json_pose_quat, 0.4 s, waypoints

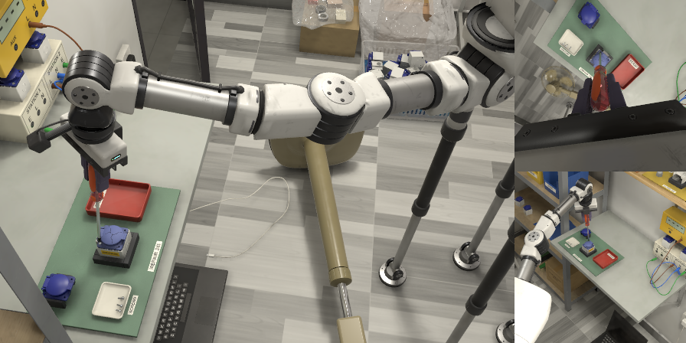R 966 0 258, 16 -1 -99, 48 -87 9, 22. Base. Camera 883 662 1066, -18 -59 -79, -96 29 0
{"arm": {"position": [0.966, 0.000, 0.258], "rotation": [0.026, 0.965, 0.250, 0.077], "gripper": 0.022}, "base": [0.000, 0.000, 0.000]}

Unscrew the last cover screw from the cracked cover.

{"arm": {"position": [0.968, -0.001, 0.246], "rotation": [0.029, 0.961, 0.263, 0.077], "gripper": 0.000}}
